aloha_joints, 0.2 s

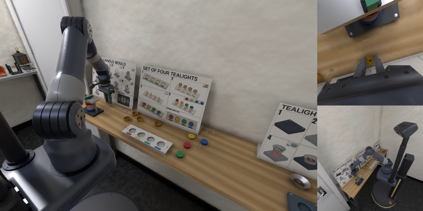R joints -37 56 73 -1 52 41, 478 319 33, -1 -2 -100, 6 100 -2, 26. Torso joints 506. Base. Camera -91 -452 535, 73 46 -51, 54 -84 1
[-0.654, 0.974, 1.271, -0.010, 0.911, 0.720, 0.23, 0.506, 0.000, 0.000, 0.000]

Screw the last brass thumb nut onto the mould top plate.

[-0.660, 0.911, 1.298, -0.008, 0.947, 0.490, 0.00, 0.506, 0.000, 0.000, 0.000]
